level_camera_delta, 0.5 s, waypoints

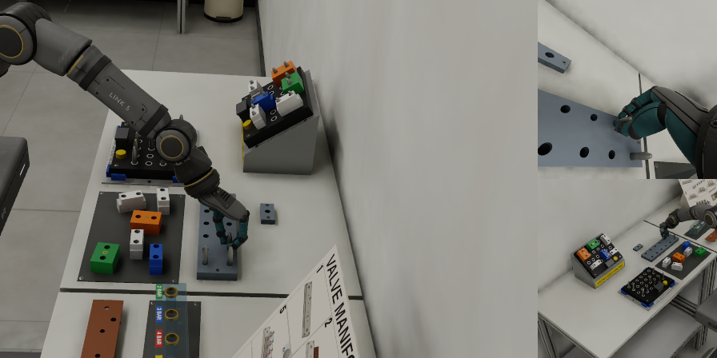R -4 839 1065, 0 100 0, 92 0 -38, 5, tips 12 29 105, 18 48 106, 3 44 105. Base. Camera 880, 4 55 84, 100 -8 0

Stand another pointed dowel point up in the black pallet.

R493472510501500500495t501506499i499494498m500501499 B500500500
